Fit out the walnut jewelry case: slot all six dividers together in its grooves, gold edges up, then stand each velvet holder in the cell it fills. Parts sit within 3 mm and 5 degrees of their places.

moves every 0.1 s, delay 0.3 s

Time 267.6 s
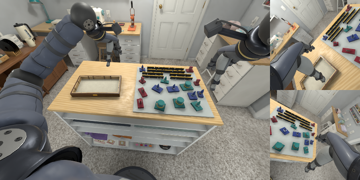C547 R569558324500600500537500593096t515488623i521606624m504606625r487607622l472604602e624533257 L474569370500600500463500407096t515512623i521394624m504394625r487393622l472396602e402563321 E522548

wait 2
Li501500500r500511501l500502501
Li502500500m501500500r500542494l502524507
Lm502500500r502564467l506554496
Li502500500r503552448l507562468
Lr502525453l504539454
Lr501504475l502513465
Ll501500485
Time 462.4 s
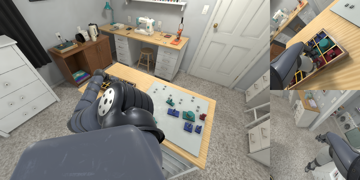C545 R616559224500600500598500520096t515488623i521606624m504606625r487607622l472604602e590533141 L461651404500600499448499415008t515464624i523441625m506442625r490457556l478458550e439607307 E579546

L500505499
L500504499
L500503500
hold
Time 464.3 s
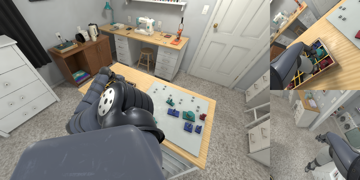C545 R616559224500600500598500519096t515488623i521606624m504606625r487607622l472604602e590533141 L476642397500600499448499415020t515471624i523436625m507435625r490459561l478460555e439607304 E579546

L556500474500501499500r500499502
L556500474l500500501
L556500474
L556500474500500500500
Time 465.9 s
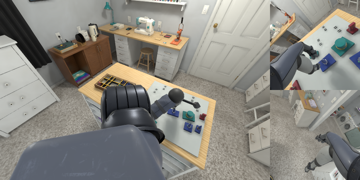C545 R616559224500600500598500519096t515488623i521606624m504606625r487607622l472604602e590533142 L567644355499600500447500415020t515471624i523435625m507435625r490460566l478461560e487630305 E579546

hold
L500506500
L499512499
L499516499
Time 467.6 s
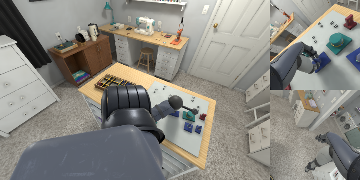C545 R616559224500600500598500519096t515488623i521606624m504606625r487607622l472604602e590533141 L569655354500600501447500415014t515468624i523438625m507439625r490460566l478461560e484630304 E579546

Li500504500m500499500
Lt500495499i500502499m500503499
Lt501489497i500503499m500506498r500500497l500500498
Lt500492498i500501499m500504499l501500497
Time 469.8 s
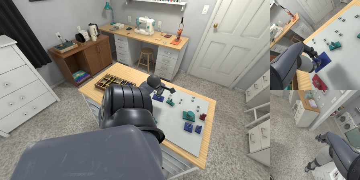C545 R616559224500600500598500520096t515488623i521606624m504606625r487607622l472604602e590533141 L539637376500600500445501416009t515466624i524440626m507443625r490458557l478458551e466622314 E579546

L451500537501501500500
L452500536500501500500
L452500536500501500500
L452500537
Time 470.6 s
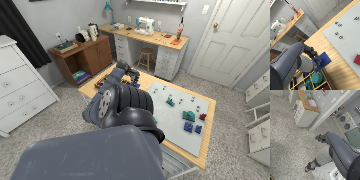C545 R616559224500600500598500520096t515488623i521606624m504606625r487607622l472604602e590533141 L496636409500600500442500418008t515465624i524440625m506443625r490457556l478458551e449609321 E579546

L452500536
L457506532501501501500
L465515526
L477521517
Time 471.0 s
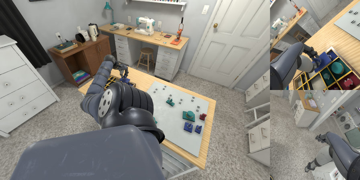C545 R616559224500600500598500520096t515488623i521606624m504606625r487607622l472604602e590533141 L475636425500600500441500419008t515465624i524440625m506443625r490457556l478458551e447601330 E579546

L490523508
L498518501
L499508499t500492498
L500502499500500500500t500494498i499505498m500503498
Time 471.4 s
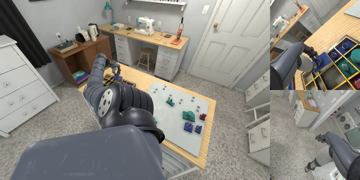C545 R616559224500600500598500520096t515488623i521606624m504606625r487607622l472604602e590533141 L460642436500600501440501420008t515465624i524440625m506443625r490457556l478458551e450594340 E579546

hold
Lt500493498m500503499
Li499504499
hold
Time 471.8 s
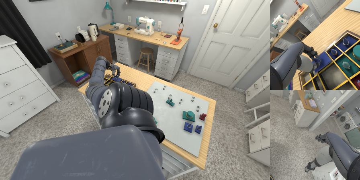C545 R616559224500600500598500519096t515488623i521606624m504606625r487607622l472604602e590533141 L459646436500600501440501420008t515465624i524440625m506443625r490457556l478458551e452594341 E579546

L499502500499497499500
L499504500499495499500
L500505500
L500504500500499500500
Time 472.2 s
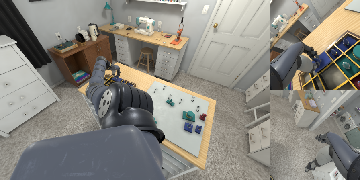C545 R616559224500600500598500519096t515488623i521606624m504606625r487607622l472604602e590533141 L459646436500600501440501420009t515465624i524440625m506443625r490457556l478458551e452594340 E579546

L500504500
L500504500
hold
L500500500
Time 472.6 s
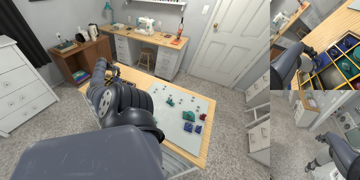C545 R616559224500600500598500520096t515488623i521606624m504606625r487607622l472604602e590533141 L459648437501600500444500417009t515465624i524440625m506443625r490457556l478458551e452595340 E579546

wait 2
L500501500
L500504499501499500500
L500505499
L500505500
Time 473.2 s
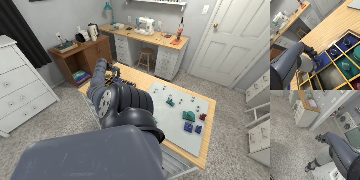C545 R616559224500600500598500520096t515488623i521606624m504606625r487607622l472604602e590533141 L459650437501600500444500417009t515465624i524440625m506443625r490457556l478458551e453595340 E579546

L500505500
L500506500
L500506499
L500505500
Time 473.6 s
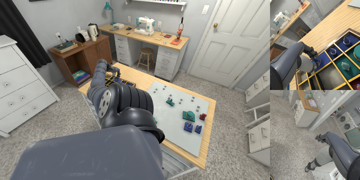C545 R616559224500600500598500520096t515488623i521606624m504606625r487607622l472604602e590533141 L459652437501600501445501417009t515465624i524440625m506443625r490457556l478458551e453596340 E579546

L500505500
L500504500
hold
hold
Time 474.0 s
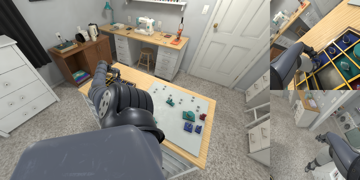C545 R616559224500600500598500520096t515488623i521606624m504606625r487607622l472604602e590533141 L459654436501600501445501417009t515465624i524440625m506443625r490457556l478458551e454597340 E579546

Li499505498
Lt501492498
Lt501491497i499506498m500504498
Lt500495499i499503499m500502499
Lt499500500i500500501m500500501
L500500500t500502500i500498500m500498500
Lt500503500i500497500m500497500
L499494500t500504500i500496500m500496500
L499484500m500496500
L504477495501502500500i500498500m500495500r500501504l500501503
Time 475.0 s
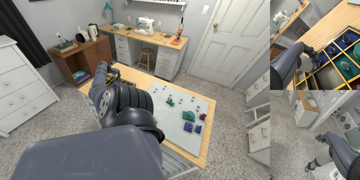C545 R616559224500600500598500519096t515488623i521606624m504606625r487607622l472604602e590533141 L459655437501600501445501417011t515467624i524439626m506443626r490457556l478458551e454597341 E579546

L511475487500505500500
L521480477500509500500r500502507l501502506
L532487466500515500500l500501503
L539495458499519499500r500499503l500500503
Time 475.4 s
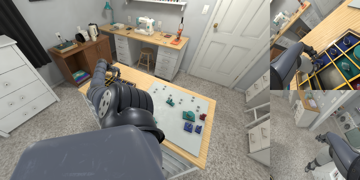C545 R616559224500600500598500520096t515488623i521606624m504606625r487607622l472604602e590533141 L460649436501600501444501417019t515470624i524436626m506438625r490457557l478459551e452597339 E579546

L541499455499522499500r500500502l500500502
L542500454499523500500r500500502
L542500454499524500500r500501503
L542500455499525500500r500500501l501500501
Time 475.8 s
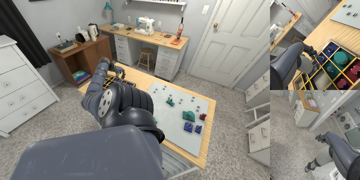C545 R616559224500600500598500519096t515488623i521606624m504606625r487607622l472604602e590533141 L472643422501600501428501430020t515471624i524435625m506435625r490459563l478460557e447602329 E579546

L543501455499525499500r500501501
L543501455499524499500
L542500455500524500500l500501501
L541502456500522500500
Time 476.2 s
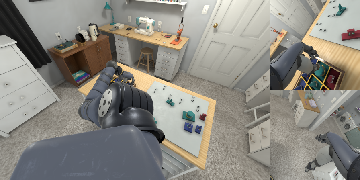C545 R616559224500600500598500519096t515488623i521606624m504606625r487607622l472604602e590533141 L490643403500600501408500460020t515471624i524435625m506435625r490459566l478460558e446606321 E579546

L538506458499519500500
L531510467499514499500
L520513479499509499500
L511511489499505499500
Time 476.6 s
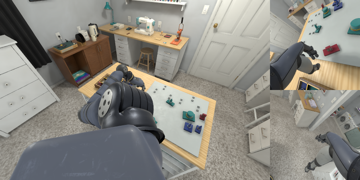C545 R616559224500600500598500519096t515488623i521606624m504606625r487607622l472604602e590533141 L509643383500600501400500493020t515471624i524435625m506435625r490460566l479461559e446608318 E579546

L504506496
L500502499500500500500
L500500500
hold
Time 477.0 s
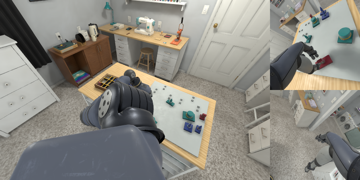C545 R616559224500600500598500520096t515488623i521606624m504606625r487607622l472604602e590533141 L518648373500600500400500509020t515471624i524435625m506435625r490460566l478461560e448610317 E579546

L500503500
L500509500
L501512500
L501512500
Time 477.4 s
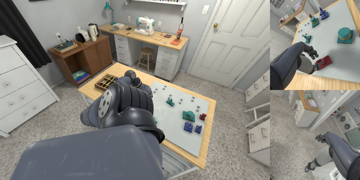C545 R616559224500600500598500520096t515488623i521606624m504606625r487607622l472604602e590533141 L519648373500600500400500509020t515471624i524435625m506435625r490460566l478461560e448611316 E579546

L500509500
L500504500
hold
hold
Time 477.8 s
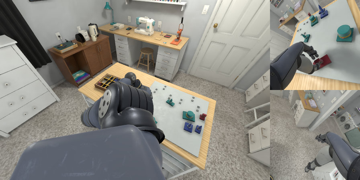C545 R616559224500600500598500519096t515488623i521606624m504606625r487607622l472604602e590533141 L519653373500600500400500509020t515471624i524435625m506435625r490460566l478461560e449612315 E579546

Lt500495500i500505500m501505500
hold
Li500505500m500505500
Lt500496500i500505500m500505500
Lt500496500i500505500m500505500
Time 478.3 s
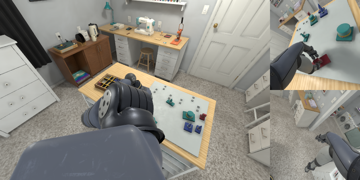C545 R616559224500600500598500519096t515488623i521606624m504606625r487607622l472604602e590533141 L519654373500600500400500509019t515470624i524436625m506436625r490460566l478461560e449612315 E579546

Lt500501500i500506500m500501500
Lt501496499i500502499m500502499
Lt501491497i499503498m499503498r500499498l501499498
Lt502486495i499503497m499505497r500500497
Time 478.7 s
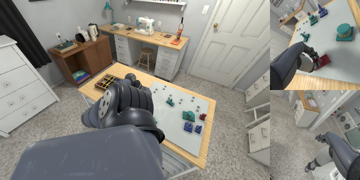C545 R616559224500600500598500519096t515488623i521606624m504606625r487607622l472604602e590533141 L519654373500600500400500509009t515466625i524442626m507442626r490460566l478461560e449612315 E579546

Li499504498l501499497
Lt501488496i499506498m500506497r500500497
Lt501489497m500506498r500500497l500500498
Li499507498r500500497l500500498
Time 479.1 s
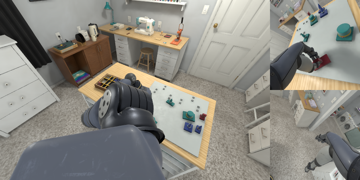C545 R616559224500600500598500520096t515488623i521606624m504606625r487607622l472604602e590533141 L519654373500600500400500509008t515465624i524442625m506442625r490460565l479460558e449612315 E579546

hold
Lr500500497l500499498
L499495500
L497487501500499500500r500499497l500499498
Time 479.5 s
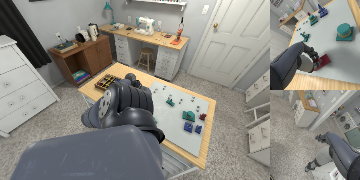C545 R616559224500600500598500520096t515488623i521606624m504606625r487607622l472604602e590533141 L519654373500600500400500509007t515465624i524442625m506442625r490460561l479460555e449612315 E579546

L489479506500496500500
L476474513500491500500l500499498
L464475519500485500500r500499499
L455480524500480500500
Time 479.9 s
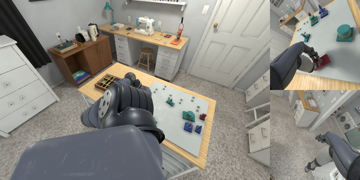C545 R616559224500600500598500520096t515488623i521606624m504606625r487607622l472604602e590533141 L518651373500600500400500508007t515465624i524443625m506442625r490460558l478459553e448611315 E579546

L451485526500477500500
L450490527500476500500r499499499e492497490
L451494527500475501500e495499492
L451498527500474501500
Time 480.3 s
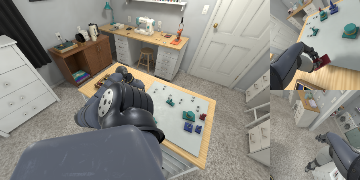C545 R616559224500600500598500520096t515488623i521606624m504606625r487607622l472604602e590533141 L504641381500600500401500487007t515465624i524443625m506442625r490459557l478458551e443608313 E579546

L451499527500474500500
L451500527500475500500
L450500527500475501500
L449500528500475501500
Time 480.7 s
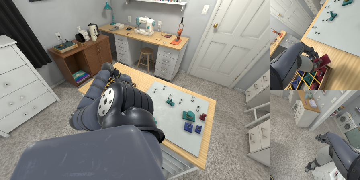C545 R616559224500600500598500520096t515488623i521606624m504606625r487607622l472604602e590533141 L482638393500600500413500451007t515465624i524443625m506442625r490458556l478458551e440606309 E579546

L452504527501478501500
L459509523501483501500
L471514516500488501500
L486518509500494501500
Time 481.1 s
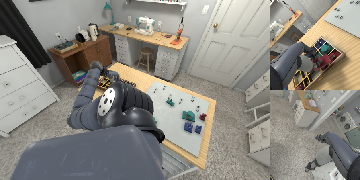C545 R616558224500600500598500520096t515488623i521606624m504606625r487607622l472604602e590533141 L460638404501600499437500422007t515465624i524443625m506442625r490458556l478458551e438604311 E579546

L496516503
hold
hold
hold
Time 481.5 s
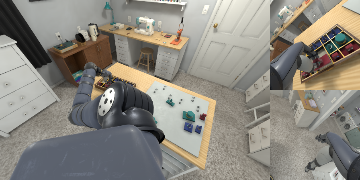C545 R616558224500600500598500520096t515488623i521606624m504606625r487607622l472604602e590533141 L447644411501600499453499412007t515465624i524443625m506442625r490458556l478458551e439604314 E579546

hold
L500503499502499500500
L500505499503499501500
L501505499
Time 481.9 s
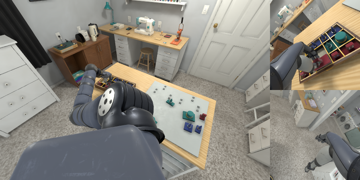C545 R616559224500600500598500519096t515488623i521606624m504606625r487607622l472604602e590533141 L446645412500600500453500412007t515465624i524443625m506442625r490458556l478458551e439604314 E579546

L501504500501500500500
L500505500
L499505500
hold
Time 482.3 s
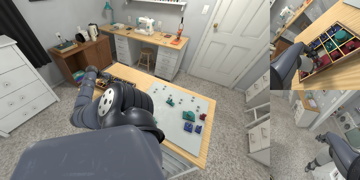C545 R616558224500600500598500520096t515488623i521606624m504606625r487607622l472604602e590533141 L447647411499600502454501411007t515465624i524443625m506442625r490458556l478458551e440606312 E579546

hold
hold
L500501499
L500503500
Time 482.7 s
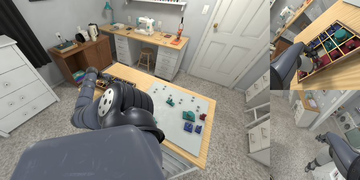C545 R616558224500600500598500520096t515488623i521606624m504606625r487607622l472604602e590533141 L446649411499600503454502411007t515465624i524443625m506442625r490458556l478458551e440606312 E579546

L500505500
L500506500500501500500
L500506500
L501505500
L501505500
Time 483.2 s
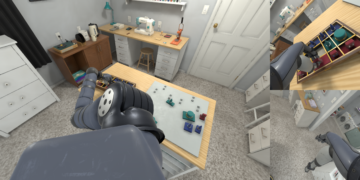C545 R616558224500600500598500520096t515488623i521606624m504606625r487607622l472604602e590533141 L446650412499600503454502411007t515465624i524443625m506442625r490458556l478458551e441606312 E579546

L500505500
L500505500
L500504500
hold
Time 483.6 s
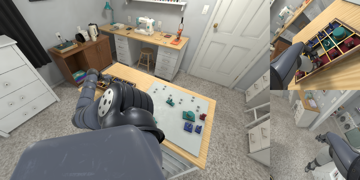C545 R616558224500600500598500519096t515488623i521606624m504606625r487607622l472604602e590533141 L447653412499600503453502412007t515465624i524443625m506442625r490458556l478458551e441607312 E579546

hold
Lt500492498i499504499m500504498r500499500
L499500500t500498500i500501500m500501500r500499500
L499499499t500501500i500499500m500499500r500501500
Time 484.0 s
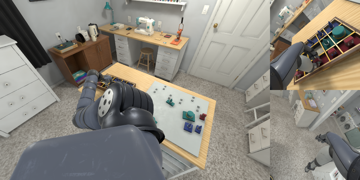C545 R616559224500600500598500519096t515488623i521606624m504606625r487607622l472604602e590533141 L447654412499600503453502412008t515465624i524443625m506443625r490458556l478458551e442607312 E579546

L500498499t500502500i500498500m500498500r500501500
L504492498t500503500i500497500m500497500
L510484496t500504500i500495500m500495500
L524480490500501500500t500512500i500487500m500487500r500501502l500500503
L538480484500502500500t500516500i500483500m500483500r500501506l501502505
L549485479500503500500l500501503
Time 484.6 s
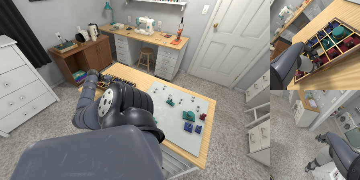C545 R616558224500600500598500519096t515488623i521606624m504606625r487607622l472604602e590533141 L447653411499600503453502412012t515468625i524440626m506440626r490458556l478458551e441607311 E579546

L554490476500504499500i499492500l501502504e510514486
L555495476499504499500r500500502l501502503e514515488
L555498476499504500500r500500502
L555500476499504500500r500500502l500500502
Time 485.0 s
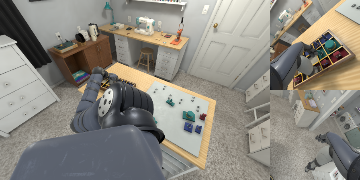C545 R616558224500600500598500519096t515488623i521606624m504606625r487607622l472604602e590533141 L462645405499600503451502413043t515482625i524424626m506424626r490460561l478460555e442609306 E579546

L555501475500504499500r500500502
L556500475500504499500r500500502l500500501
L556500475499504500500
L556500476499504500500
